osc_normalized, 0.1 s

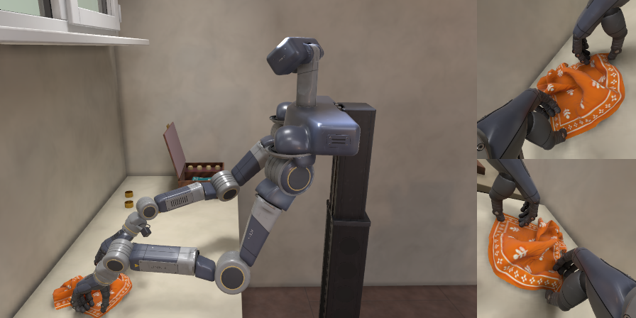R 657 86 817, 9 6 -99, 83 55 10, 40, tips 15 19 124, 21 74 125, 4 74 125, -12 75 122, -28 77 109. L 627 264 815, 2 0 -100, -96 27 -2, 32, tips 15 -24 124, 21 -71 125, 4 -71 125, -12 -72 122, -27 -74 109. Base. Camera 116 1115 1542, 10 -95 -29, -99 -11 0

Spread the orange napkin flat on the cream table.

[0.000, 0.000, 0.000, 0.000, 0.000, 0.000, 0.34, 0.000, 0.000, 0.000, 0.000, 0.000, 0.000, 0.000, 0.000, 0.000, 0.000, 0.000, 0.000, 0.000, 0.000, 0.000, 0.000, 0.000, 0.000, 0.000, 0.000, 0.000, 0.47, 0.001, -0.006, 0.000, 0.000, 0.000, 0.000, 0.000, 0.000, 0.000, 0.000, 0.000, 0.000, 0.000, 0.000, 0.000, 0.000, 0.000, 0.000]
